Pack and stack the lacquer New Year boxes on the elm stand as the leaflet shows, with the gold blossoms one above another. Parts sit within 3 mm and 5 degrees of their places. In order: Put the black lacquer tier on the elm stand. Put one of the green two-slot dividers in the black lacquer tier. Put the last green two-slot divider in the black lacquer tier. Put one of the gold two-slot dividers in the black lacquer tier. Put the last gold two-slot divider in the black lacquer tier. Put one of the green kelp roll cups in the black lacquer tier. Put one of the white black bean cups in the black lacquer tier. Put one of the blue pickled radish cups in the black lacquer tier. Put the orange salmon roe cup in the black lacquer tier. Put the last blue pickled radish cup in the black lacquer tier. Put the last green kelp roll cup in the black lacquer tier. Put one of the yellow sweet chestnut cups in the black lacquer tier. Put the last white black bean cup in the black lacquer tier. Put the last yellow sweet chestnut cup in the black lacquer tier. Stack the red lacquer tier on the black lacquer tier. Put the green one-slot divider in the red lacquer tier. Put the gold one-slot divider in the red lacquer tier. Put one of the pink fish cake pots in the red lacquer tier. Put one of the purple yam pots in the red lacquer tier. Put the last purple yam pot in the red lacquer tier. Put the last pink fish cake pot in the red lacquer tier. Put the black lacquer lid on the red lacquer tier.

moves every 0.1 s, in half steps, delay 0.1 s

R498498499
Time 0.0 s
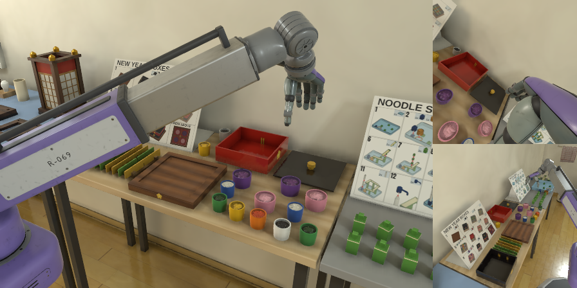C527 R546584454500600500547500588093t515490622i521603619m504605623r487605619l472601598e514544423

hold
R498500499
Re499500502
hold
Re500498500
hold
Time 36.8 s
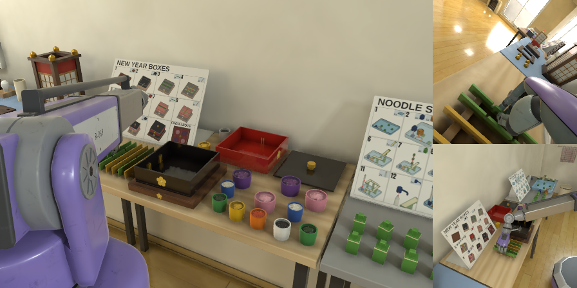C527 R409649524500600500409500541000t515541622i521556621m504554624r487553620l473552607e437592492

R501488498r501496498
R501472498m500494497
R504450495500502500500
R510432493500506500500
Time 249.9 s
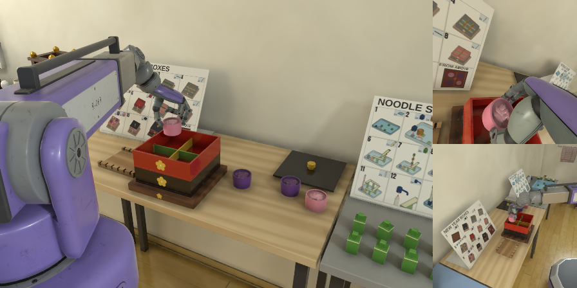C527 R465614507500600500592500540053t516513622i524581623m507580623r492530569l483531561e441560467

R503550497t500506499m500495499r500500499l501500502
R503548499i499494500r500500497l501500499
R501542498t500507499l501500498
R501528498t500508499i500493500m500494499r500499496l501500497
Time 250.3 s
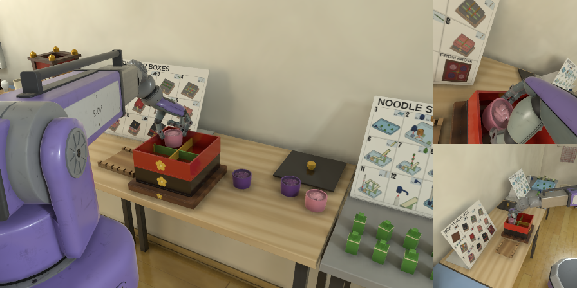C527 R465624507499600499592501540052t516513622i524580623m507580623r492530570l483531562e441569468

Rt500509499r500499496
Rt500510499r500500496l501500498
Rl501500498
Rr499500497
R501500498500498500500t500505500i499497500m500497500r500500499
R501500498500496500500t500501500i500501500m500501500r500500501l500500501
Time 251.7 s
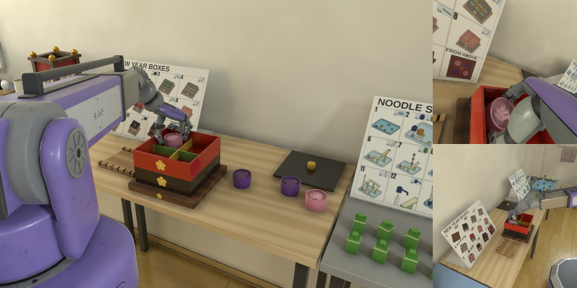C527 R465627507499600499590502544062t516508622i524584623m507584623r492529566l483530558e442572467

R503464499t500501500i500502500r499500506l500500504
R503460497r499500505l500502508
R515462491500496500500r500501503
R533468484500490500500i499500500r500501503
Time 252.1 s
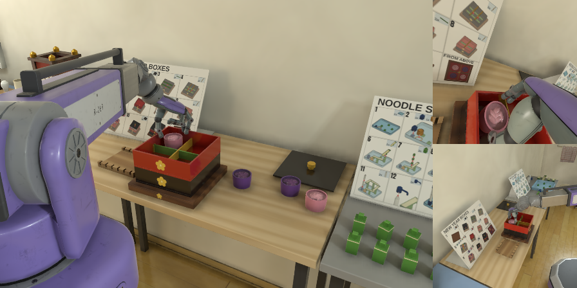C527 R465621507499600499590502544064t515508622i524586623m507587623r492529573l482531564e442567467

R557476475502482501500r500501502
R577480466502476501500r500501502l500501502
R588486461500472500500
R592492460501468498500r500501501l500500502
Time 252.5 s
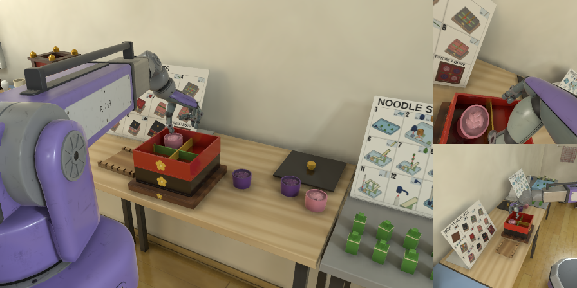C527 R476615502499600499584502554063t515508622i523587623m507587623r492530577l482532569e453562460

R595498459501464498500
R593502459500464500500
R592510460502464501500
R592520460503464499500
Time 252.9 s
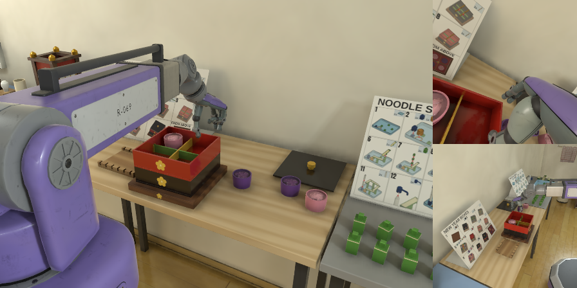C527 R495615495499600498568502573063t515508622i523586623m507587623r492531578l482532570e472562448

R585536462501466498500
R574554467501472498500
R557570475500478500500
R539580482500486500500
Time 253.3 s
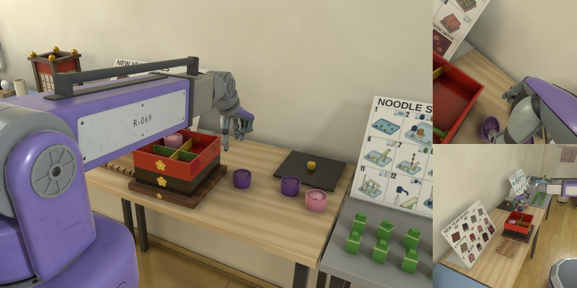C527 R513622488500600499549501587063t515508622i523586623m507587623r492531578l482532570e491568440

R520574489500492500500
R507556494
R503532497
R501514498
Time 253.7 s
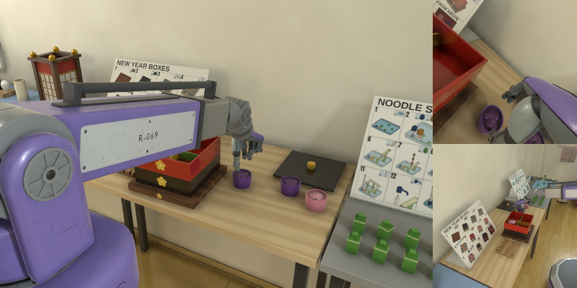C527 R518638485500600499542501591063t515508622i523586623m507587623r492531578l482532570e498580438

R501502498
hold
hold
R499514497t500497500i500503500m500503500
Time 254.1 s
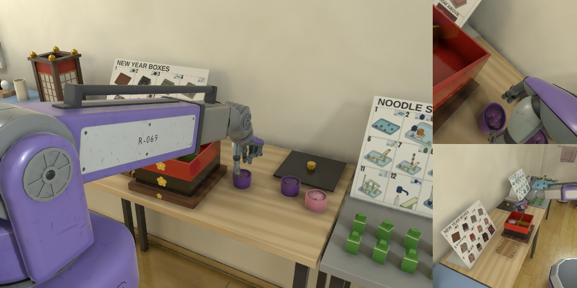C527 R518640485500600499543501590063t515508622i523586623m507587623r492531578l482532570e498582438

R499530497
R499538497
R499532497
R501518498
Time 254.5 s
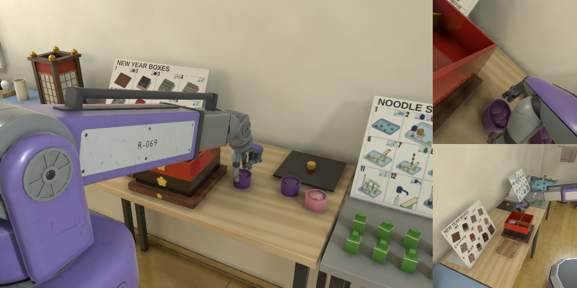C527 R518645485500600499543501590068t515506622i523589623m507589623r492531578l482532570e498587438

hold
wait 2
Rt500505500i500498500m500497500
Rt500507500i500495500m500495500
hold
